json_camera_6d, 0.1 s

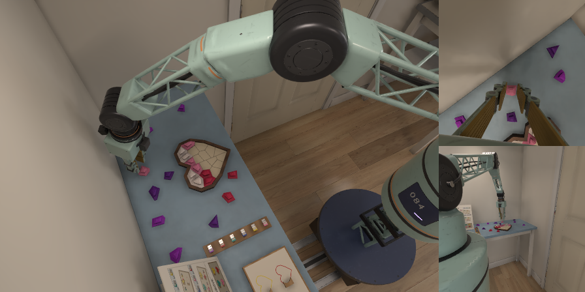R -293 60 1024, -13 45 88, 33 -82 46, 31. Base. Camera 986, 1 -50 -87
{"arm": {"position": [-0.293, 0.060, 1.024], "rotation": [-0.935, -0.353, 0.046, 0.332, -0.821, 0.464], "gripper": 0.031}, "base": [0.000, 0.000, 0.000]}

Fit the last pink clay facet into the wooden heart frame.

{"arm": {"position": [-0.293, 0.062, 1.029], "rotation": [-0.934, -0.355, 0.037, 0.330, -0.817, 0.472], "gripper": 0.031}, "base": [0.000, 0.000, 0.000]}
